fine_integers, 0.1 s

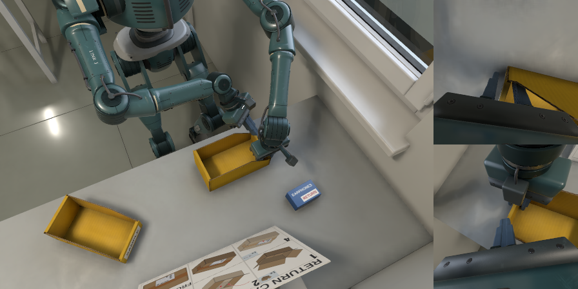R 494 101 78, 53 32 -78, 51 -86 0, 0. L 568 102 21, -10 5 -99, -8 -100 -5, 30. Base. Camera 891 -262 907, -44 24 -87, 51 86 -1
49358,10139,7848,-27083,-7500,-9458,0,56813,10189,2066,-30855,1133,1525,2990,0,0,0

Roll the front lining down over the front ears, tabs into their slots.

48785,8284,10642,-27114,-7231,-9565,13,56812,10186,4366,-30831,1145,1501,2991,-16,2,3
